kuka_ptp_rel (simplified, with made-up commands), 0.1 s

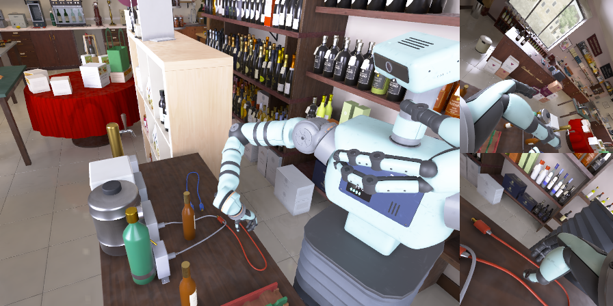R joints 9 74 -42 121 -132 110 26, 184 -354 55, 5 -13 -99, -95 31 -9, 26, tips 12 20 105, 18 59 105, 3 59 106. L joints 89 71 -34 98 137 -66 122, 427 92 698, -17 -99 -4, -90 13 42, 81, tips 13 10 103, 18 -89 104, 3 -89 105. Torso joints 372. Base. Camera 713 198 822, -55 -67 -50, -78 63 2

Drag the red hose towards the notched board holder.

R: PTP_REL {A1 4.64, A2 -2.23, A3 -4.42, A4 -2.78, A5 -1.69, A6 4.15, A7 -1.84}
R: GRIP(26.3)
L: PTP_REL {A1 0.01, A2 0.04, A3 0.01, A4 0.06, A5 0.00, A6 0.02, A7 0.04}
